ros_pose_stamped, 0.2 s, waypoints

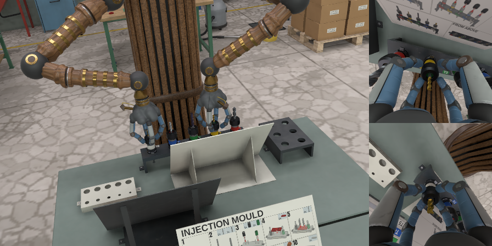R 416 -199 978, 0 1 -100, -12 99 1, 41, tips 0 -30 178, 31 0 178, 0 31 178, -30 0 177. L 414 99 979, 0 0 -100, 87 -49 0, 57, tips 0 38 178, 38 -1 179, -1 -39 179, -38 1 178. Base. Camera 1786 -268 1884, -84 14 -53, 23 97 -10
right_pose: {position: {x: 0.4162, y: -0.1995, z: 0.9783}, orientation: {x: 0.059, y: -0.998, z: -0.004, w: 0.001}}
right_gripper: {position: 0.0415}
right_thumb: {thumb_x: 0.0000, thumb_y: -0.0299, thumb_z: 0.1782}
right_index: {index_x: 0.0310, index_y: 0.0004, index_z: 0.1776}
right_middle: {middle_x: 0.0002, middle_y: 0.0312, middle_z: 0.1775}
right_ring: {ring_x: -0.0302, ring_y: 0.0004, ring_z: 0.1770}
left_pose: {position: {x: 0.4138, y: 0.0992, z: 0.9795}, orientation: {x: 0.864, y: 0.503, z: -0.002, w: 0.000}}
left_gripper: {position: 0.0574}
left_thumb: {thumb_x: 0.0000, thumb_y: 0.0379, thumb_z: 0.1783}
left_index: {index_x: 0.0384, index_y: -0.0013, index_z: 0.1789}
left_middle: {middle_x: -0.0008, middle_y: -0.0390, middle_z: 0.1786}
left_ring: {ring_x: -0.0385, ring_y: 0.0006, ring_z: 0.1785}
base: {forward: 0.0000, left: 0.0000, turn_left: 0.000}

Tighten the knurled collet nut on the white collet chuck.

right_pose: {position: {x: 0.4165, y: -0.2001, z: 0.9797}, orientation: {x: -0.297, y: -0.955, z: -0.002, w: 0.003}}
right_gripper: {position: 0.0279}
right_thumb: {thumb_x: 0.0000, thumb_y: -0.0179, thumb_z: 0.1722}
right_index: {index_x: 0.0140, index_y: 0.0014, index_z: 0.1696}
right_middle: {middle_x: -0.0004, middle_y: 0.0143, middle_z: 0.1697}
right_ring: {ring_x: -0.0141, ring_y: -0.0015, ring_z: 0.1700}
left_pose: {position: {x: 0.4140, y: 0.0993, z: 0.9811}, orientation: {x: 0.576, y: 0.818, z: -0.002, w: 0.001}}
left_gripper: {position: 0.0581}
left_thumb: {thumb_x: 0.0000, thumb_y: 0.0380, thumb_z: 0.1782}
left_index: {index_x: 0.0385, index_y: -0.0003, index_z: 0.1792}
left_middle: {middle_x: -0.0007, middle_y: -0.0397, middle_z: 0.1790}
left_ring: {ring_x: -0.0382, ring_y: 0.0010, ring_z: 0.1786}
base: {forward: 0.0001, left: 0.0000, turn_left: 0.000}
